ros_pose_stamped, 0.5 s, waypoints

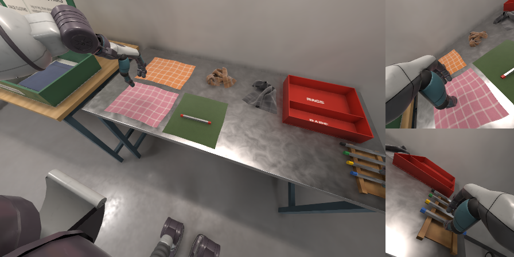R 599 -586 57, 29 2 -96, 96 5 29, 25, tips 22 35 153, 30 80 154, 6 80 154. L 567 466 193, -1 0 -100, -100 0 1, 50, tips 21 -23 153, 30 -93 155, 6 -93 154. Base. Head 24 57. Camera 197 28 585, 49 22 -84, 41 -91 0
right_pose: {position: {x: 0.5993, y: -0.5858, z: 0.0573}, orientation: {x: 0.680, y: 0.719, z: 0.106, w: 0.100}}
right_gripper: {position: 0.0247}
right_thumb: {thumb_x: 0.0217, thumb_y: 0.0352, thumb_z: 0.1533}
right_index: {index_x: 0.0298, index_y: 0.0801, index_z: 0.1545}
right_middle: {middle_x: 0.0063, middle_y: 0.0804, middle_z: 0.1539}
left_pose: {position: {x: 0.5674, y: 0.4665, z: 0.1926}, orientation: {x: 0.707, y: -0.707, z: -0.001, w: 0.004}}
left_gripper: {position: 0.0501}
left_thumb: {thumb_x: 0.0212, thumb_y: -0.0228, thumb_z: 0.1531}
left_index: {index_x: 0.0297, index_y: -0.0933, index_z: 0.1547}
left_middle: {middle_x: 0.0061, middle_y: -0.0932, middle_z: 0.1544}
base: {forward: 0.0000, left: 0.0000, turn_left: 0.000}
head: {pan: 0.421, tilt: 1.001}

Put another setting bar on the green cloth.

right_pose: {position: {x: 0.5997, y: -0.5858, z: 0.0293}, orientation: {x: 0.680, y: 0.718, z: 0.106, w: 0.101}}
right_gripper: {position: 0.0244}
right_thumb: {thumb_x: 0.0218, thumb_y: 0.0367, thumb_z: 0.1532}
right_index: {index_x: 0.0298, index_y: 0.0791, index_z: 0.1545}
right_middle: {middle_x: 0.0064, middle_y: 0.0812, middle_z: 0.1538}
left_pose: {position: {x: 0.5673, y: 0.4666, z: 0.1926}, orientation: {x: 0.707, y: -0.707, z: -0.001, w: 0.004}}
left_gripper: {position: 0.0498}
left_thumb: {thumb_x: 0.0213, thumb_y: -0.0230, thumb_z: 0.1531}
left_index: {index_x: 0.0296, index_y: -0.0936, index_z: 0.1543}
left_middle: {middle_x: 0.0060, middle_y: -0.0931, middle_z: 0.1544}
head: {pan: 0.420, tilt: 1.001}
